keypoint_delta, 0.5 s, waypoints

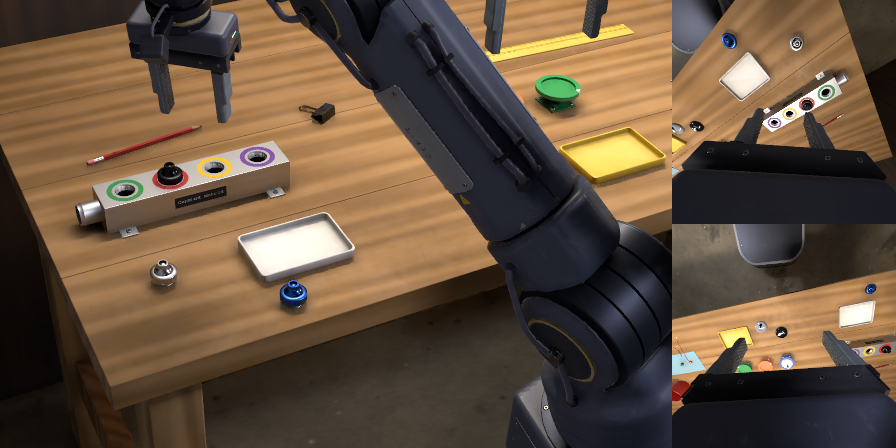R 240 586 1100, 0 100 0, -94 0 -33, 110. L -145 676 1083, 5 99 14, -96 1 27, 58. Camera 876, 1 61 79, 100 -2 0

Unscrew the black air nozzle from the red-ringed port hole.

R500500500 L438608570541493543512494486
